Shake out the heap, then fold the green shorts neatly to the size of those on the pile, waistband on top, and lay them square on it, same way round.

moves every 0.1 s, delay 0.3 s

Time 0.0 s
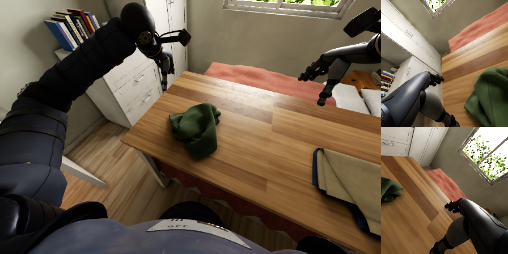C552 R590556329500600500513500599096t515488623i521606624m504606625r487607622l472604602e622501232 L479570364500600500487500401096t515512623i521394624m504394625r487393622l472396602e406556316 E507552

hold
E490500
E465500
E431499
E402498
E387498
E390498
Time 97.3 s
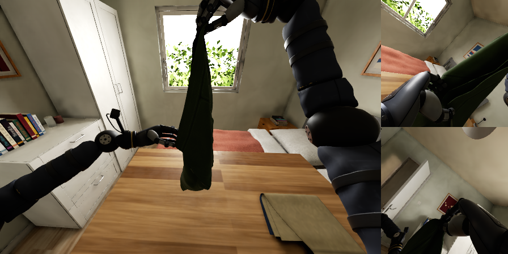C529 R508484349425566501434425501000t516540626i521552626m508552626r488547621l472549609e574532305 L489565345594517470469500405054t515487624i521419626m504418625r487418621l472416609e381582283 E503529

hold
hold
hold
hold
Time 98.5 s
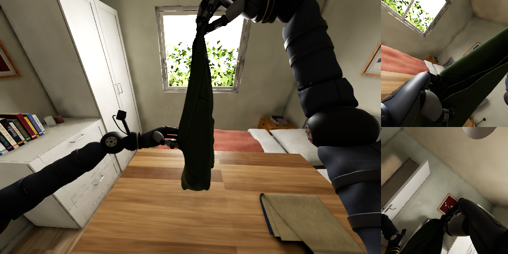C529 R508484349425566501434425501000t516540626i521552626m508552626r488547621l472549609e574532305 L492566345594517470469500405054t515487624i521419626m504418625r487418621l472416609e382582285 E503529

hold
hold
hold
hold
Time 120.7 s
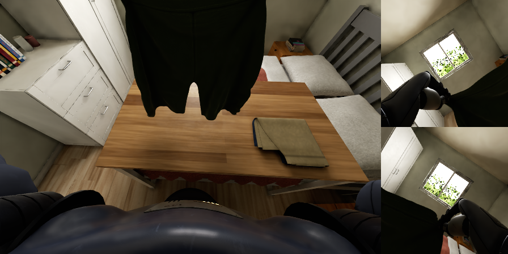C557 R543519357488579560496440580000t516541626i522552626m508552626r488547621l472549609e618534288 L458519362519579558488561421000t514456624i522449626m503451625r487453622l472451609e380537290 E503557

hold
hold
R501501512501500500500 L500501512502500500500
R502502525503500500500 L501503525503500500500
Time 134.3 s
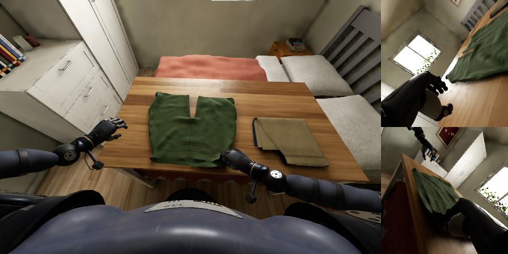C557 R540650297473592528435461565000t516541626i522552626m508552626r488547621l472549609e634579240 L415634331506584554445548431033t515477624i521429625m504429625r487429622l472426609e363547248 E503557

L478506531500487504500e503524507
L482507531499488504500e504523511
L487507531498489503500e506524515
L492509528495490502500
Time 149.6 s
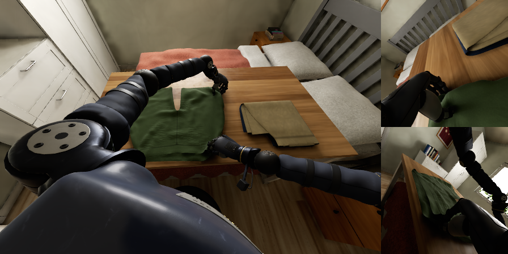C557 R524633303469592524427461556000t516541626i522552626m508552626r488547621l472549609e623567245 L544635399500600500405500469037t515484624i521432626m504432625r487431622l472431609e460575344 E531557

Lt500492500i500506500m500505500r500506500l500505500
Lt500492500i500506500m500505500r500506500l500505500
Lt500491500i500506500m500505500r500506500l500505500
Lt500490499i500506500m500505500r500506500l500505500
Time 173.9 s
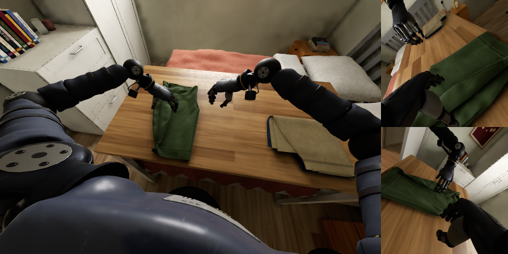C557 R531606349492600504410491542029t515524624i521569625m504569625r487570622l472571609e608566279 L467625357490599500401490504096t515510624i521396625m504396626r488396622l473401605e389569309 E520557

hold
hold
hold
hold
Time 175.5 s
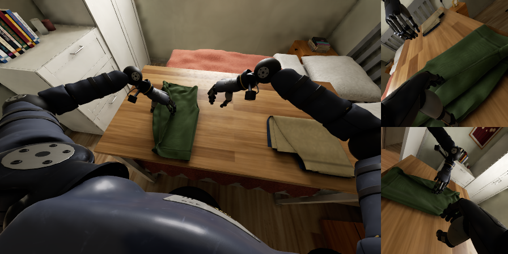C557 R531606349492600504410491542029t515524624i521569625m504569625r487570622l472571609e608566279 L463631357490600501401490504096t515510624i521396625m504396626r488396622l473401605e388570307 E520557

L481498503
L482497503
L482496503
L482496503
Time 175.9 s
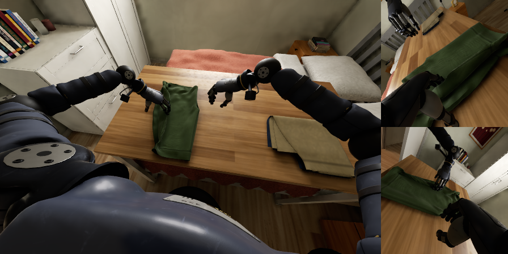C557 R531606349491600504410491542029t515524624i521569625m504569625r487570622l472571609e608566279 L455631358490600501401490504096t515510624i521396625m504396626r488396622l473401605e385568304 E520557

L481497503
L481498503
L481498503
L481498503
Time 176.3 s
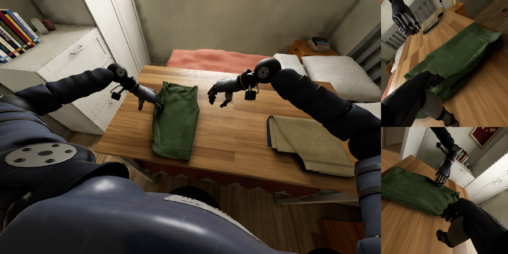C557 R531606349491600504410491542029t515524624i521569625m504569625r487570622l472571609e608566279 L447630360490600501401490504096t515510624i521396625m504396626r488396622l473401605e382565302 E520557

L481499503
L482499503
L483499503
L485499502
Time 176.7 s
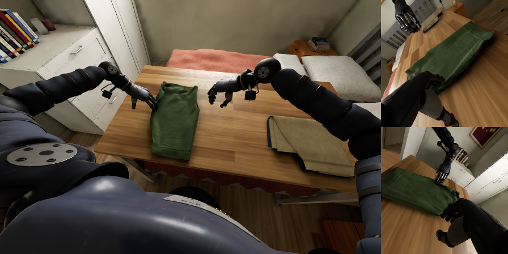C557 R531606349492600504410491542029t515524624i521569625m504569625r487570622l472571609e608566279 L439629361490600501401490504096t515510624i521396625m504396626r488396622l473401605e380563299 E520557

L488497502
L490494502500500499500
L492490503500500497500
L493485503500500497500
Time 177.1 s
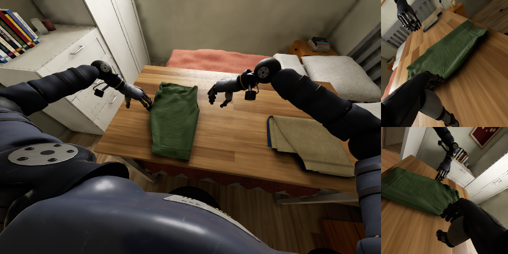C557 R531606349492600504410491542029t515524624i521569625m504569625r487570622l472571609e608566279 L431628362490600500401490504096t515510624i521396625m504396626r488396622l473401605e379561298 E520557

L494480504500500497500
L495478504500500497500
L495478504500500497500
L495481504499500497500
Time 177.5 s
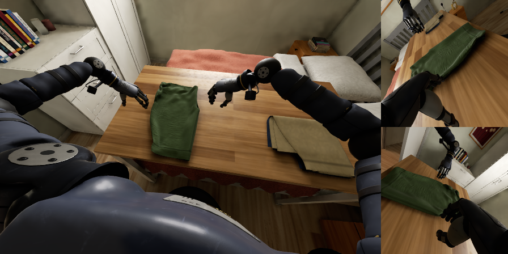C557 R531606349492600504410491542029t515524624i521569625m504569625r487570622l472571609e608566279 L427624364493600501400493504096t515510624i521396625m504396626r488396622l473401605e378559297 E520557

L496485504499500497500
L498492502
L500497500
hold
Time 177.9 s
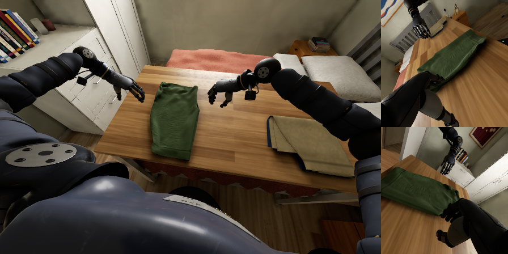C557 R531606349492600504410491542029t515524624i521569625m504569625r487570622l472571609e608566279 L425615366498600500400498504096t515510624i521396625m504396626r488396622l473401605e378558297 E520557

hold
R494505504500499500500t500495500i500505500m500505500r500505500l501505500 L508503502500500499500t500495501i500506501m500503500r500504500l500505502
R487510508500498500500t500489500i500511500m500511500r500511500l501509500 L516505503500499498500t500487501i500514501m500511500r500512500l500512504
R483513511500497499500 L522507505r500512500l500512503e505504507
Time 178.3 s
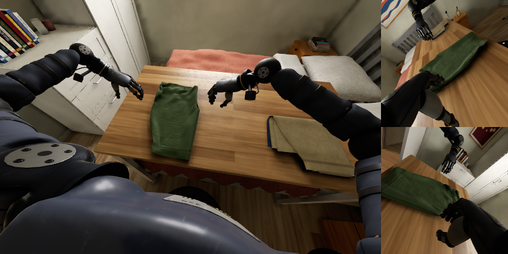C557 R531606349492600504410491542029t515524624i521569625m504569625r487570622l472571609e608566279 L425613366500600500400500504096t515510624i521396625m504396626r488396622l473401605e378558297 E520557

R481514512l500506500 L525508506500498499500i500509499m500511499r500512500l499505501
R480516512500498499500l500504500 L527508506500498498500i500509499m500511499r500512500l499500499
R480517512500498499500 L527509504500499498500t500498498i500509500m500512500r500506500l499497498
R481516512500498499500l500501500 L526509505501499498500t500493499i500505500m500505500r500505500l499497498
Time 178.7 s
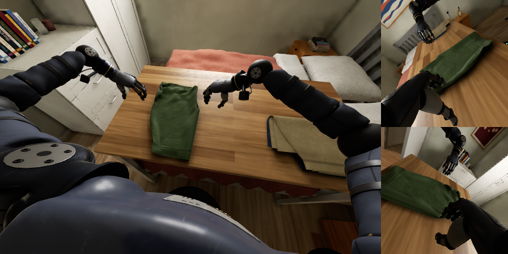C557 R526610352492600504409491540047t515516624i521578625m504578625r487579622l473579609e603568282 L431615367501600500400501504078t515500626i521409626m504405626r488406622l473414610e379559299 E520557

R482516511500498499500e478503511 L523509505t500491499i500503500m500505500r500503500l499496498
R485515509500498499500 L519509503500499499500t500491500i500506500l499499498
R488514507500498499500 L515509502500498498500t500498500i500501500l499495498
R491514504 L510510501t500491500i500504500m500502500l500501498
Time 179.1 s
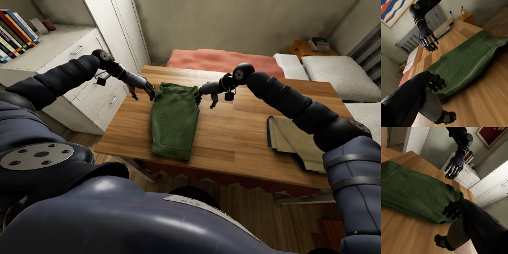C557 R517617357493600503407493537051t515514624i521580625m504580625r487580621l473583609e593571288 L443619370504600500400504501061t515494625i521419625m504417625r488416622l473418611e383564303 E520557

R494513502 L506511501t500501500i500498500m499500500l500501499
R496512502 L505512500t500501500i500498500l500502500
R496512502 L504512500m500499500
R496511502 L503511500
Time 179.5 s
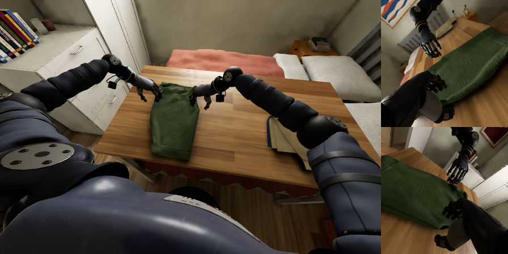C557 R512623361495600502406494535051t515513624i521580625m504580625r487580621l473583609e585573291 L450623371506600500400506499050t515486624i521422625m504420625r488419622l473415609e386567306 E520557

R497508501 L503510500
R498504500
L500501500
hold
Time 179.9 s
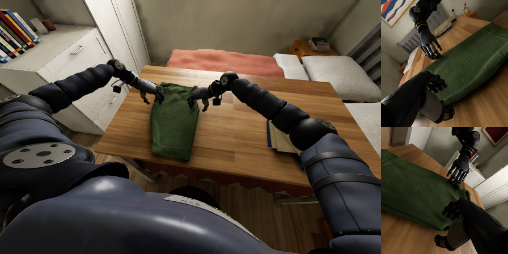C557 R510629361495600502406494535051t515513624i521580625m504580625r487580621l473583609e582576291 L451628371506600500400506499052t515486624i521420625m504420625r488419622l473417609e387569306 E520557

hold
R500503500 L501503500
R499507500 L502507500
R498510500 L503509499
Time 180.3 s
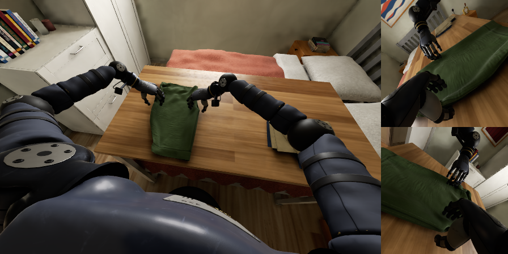C557 R509630362495600502406494535051t515513624i521580625m504580625r487580621l473583609e581577291 L452630371506600500400506499052t515487624i521420625m504419625r488419622l473417609e387570307 E520557

R498510501 L503510499
R498508501 L502509499
R498507500 L502508499
hold
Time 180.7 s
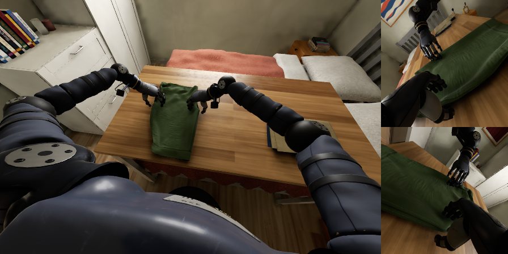C557 R509633362495600502406494535051t515513624i521580625m504580625r487580621l473583609e581578291 L453633371506600500400506499052t515487624i521420625m504419625r488419622l473417609e388571307 E520557

hold
R500502500
Rm500501501
Rt500500501
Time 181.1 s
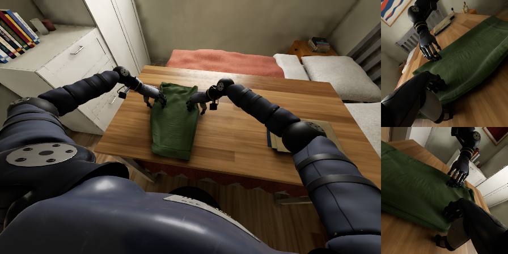C557 R508635362495600503406494535051t515513624i521580625m504579625r487580621l473583609e579579291 L453635371506600500400506499052t515487624i521420625m504420625r488419622l473417609e389572307 E520557

Rm501502501
Rt500504500i500496500m500497500r500496500l500496500 Lt500495500i500504500m500504500r500504500l500504500
Rt500505500i500495500m500495500r500495500l500495500 Li500505500r500505500l500505500
Rm500495500r500495500l500495500 L501501500t500495500i500505500m500504500r500505500
R500502500t500505500i500495500m500495500r500495500l500495500 Lt500496500i500505500m500504500r500505500l500505500
Rt500505500i500495500m500495500r500495500l500495500 Lt500496500i500505500m500504500r500505500l500505500
Rt500505500m500495500r500495500l500495500 Lt500496500i500505500m500504500r500505500l500505500
Rt500505500i500495500m500495500r500495500l500495500 Lt500496500i500506500m500504500r500505500l500505500
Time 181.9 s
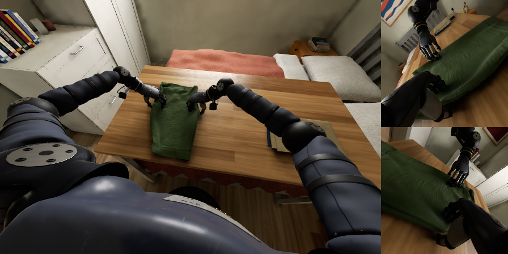C557 R508635362495600503406494535044t515516625i521576625m504576625r487575622l473578609e579579291 L453635371506600500400506499043t515482624i521424625m504423625r488424622l472422609e389573307 E520557

Rt500505500i500495500m500495500r500495500l500495500 Lt500496500i500506500m500505500r500505500l500505500
Rt500505500i500495500m500494500r500495500l500495500 Lt500496500i500506500r500505500l500505500
Rt500505500i500494500m500494500r500495500l500495500 Lt500496500i500507499m500505500r500505500l500505500
Rt500506500i500494500m500494500r500495500l500495500 Lt500495500i500508499m500505500r500505500l500505500
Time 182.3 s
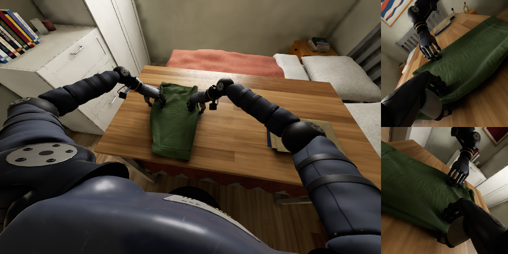C557 R508635362494600503406494535035t515521625i521572625m504571626r487569622l472571609e579579291 L454635371506600500400506499035t515478624i521429626m504427625r488431622l472429609e389573307 E520557

Rt500506500i500493500m500494500r500495500l500495500 Lt500495500i500508499m500505500r500505500l500505500
Rt500506499i500492499m500493499r500495500l500495500 Lt500495500m500505500r500505500l500505500
R502503500t500506500i500491499m500493499r500495500l500495500 Lt500495500i500506500m500505500r500505500l500505500
Rt500505500i500495499m500493499r500494500l500495500 Lt500494500i500506500m500506500r500505500l500505500
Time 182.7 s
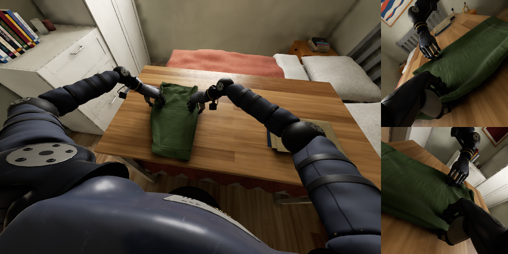C557 R507635362494600503406493535025t515527625i521568626m504567626r487563622l472565609e579579291 L454635371506600500400506499025t515473625i521434626m504432625r488437622l472435609e389573307 E520557

Rt500505500m500494500r500494500l500495500 Lt500494500i500507500m500506500r500505500l500506500
Rt500506500m500494500r500494500l500495500 Lt501494499i500509499m500506499r500505500l500506500
Rt500506499m500496499r500493499l500495500 Lt501494500i500510499m500507499r500506500l500506500
Rt500506500m500498499r501493499l500495500 Lt501494500i499509499m500507499r500506500l501506500
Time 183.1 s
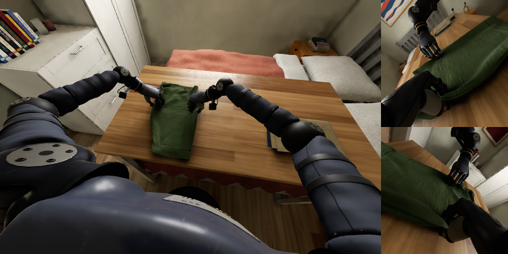C557 R507635362494600503406493535015t515533625i521566627m504561626r487557622l472558609e579580291 L454635371507600500400507499016t514468625i521438627m504436626r488443622l472441609e389573307 E520557

Rt500507500r501493499l501495500 Li499504499m500507499r500506499l501505500
Rl501496500 Lt501493499m500502498r500505499
Rt501509499r500497499 Lt501491499
Rt501510497i500492498m501496499r500503499l500503500
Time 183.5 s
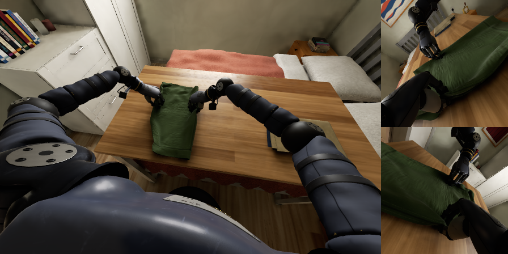C557 R507635362494600503406493534010t515537625i521566626m503559626r487552623l472552609e579580291 L454635371507600500400507500007t514463625i521443627m504440627r487449623l472449610e389573308 E520557

Rt503524489i499484495m501492496l500506500 L498503501t501495499i500506498r500499499l500497500
Rt505536479i499476491m501487494r501501499 Lt502482493i499515495m500507498
Rt506538477i499475490m501486494r501497498 Lt504469484i498523491m501511496
Rt505535478r501494497 Lt506461476i498528487m501514494
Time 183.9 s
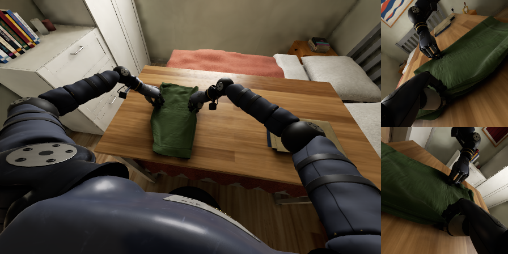C557 R507635362494600503406493534005t514542625i521566626m504560626r487553623l473551609e579579291 L454635371507600500400507500005t514460626i521441627m504439626r487451622l473451609e389573308 E520557

Rr501493497
R502503500r501495498 L498503500t506464478i494525488
L499503501
R501503500 L499503501r500501500l500501500
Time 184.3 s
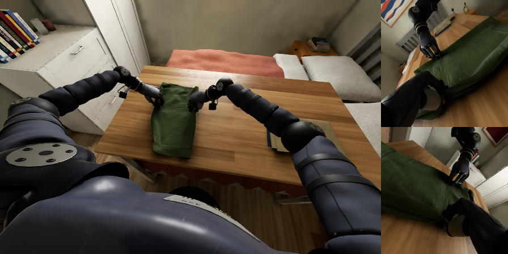C557 R507635362494600503406493534000t516547623i522564626m505560626r487554622l473555609e579579291 L454635371507600500400507500000t514455623i524444627m504441625r487450621l473448609e389573308 E520557

R501503501 L500503501i497527487
hold
R500503500 L501503500
hold
